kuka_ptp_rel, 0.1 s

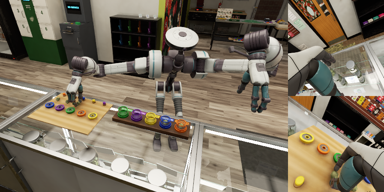R joints -4 73 69 109 72 -85 19, 541 -714 31, 2 -1 -100, 94 -33 3, 14, tips 21 31 153, 24 78 155, 9 53 89. L joints 146 39 -73 87 76 -95 46, 832 172 264, 0 0 -100, -100 0 0, 119, tips 21 14 152, 30 -130 154, 6 -130 154. Torso joints 283. Base. Camera 1462 -301 678, -84 2 -54, 1 100 2

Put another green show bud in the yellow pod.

R: PTP_REL {A1 0.07, A2 0.10, A3 0.09, A4 -0.06, A5 0.07, A6 -0.15, A7 -0.01}
R: GRIP(0.0)
R: SET_middle({middle_x 0.0, middle_y -0.5, middle_z -1.9})
